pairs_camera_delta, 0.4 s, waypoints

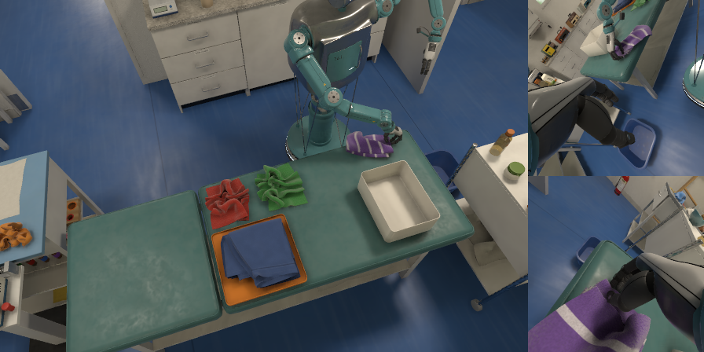R 660 -184 1902, -8 56 83, 99 -7 14, 10, tips 16 39 121, 21 61 123, 4 67 124. L 868 -595 1959, 8 50 86, 24 -85 47, 70, tips 15 -5 124, 21 -89 125, 4 -89 125. Base. Camera 2253, -7 -54 -84

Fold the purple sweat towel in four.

R: position x=-5 y=+2 z=+2 rotation rx=-0.5 ry=-1.6 rz=+1.1 grip=-10 thumb thumb_x=+0 thumb_y=+4 thumb_z=-1 index index_x=+0 index_y=-5 index_z=+0 middle middle_x=+0 middle_y=-6 middle_z=-1 | L: position x=+0 y=+0 z=+0 rotation rx=+0.2 ry=+0.2 rz=+0.0 grip=+1 thumb thumb_x=+0 thumb_y=+0 thumb_z=+0 index index_x=+0 index_y=+0 index_z=+0 middle middle_x=+0 middle_y=+0 middle_z=+0 | base forward=+0 left=+0 turn_left=+0.0
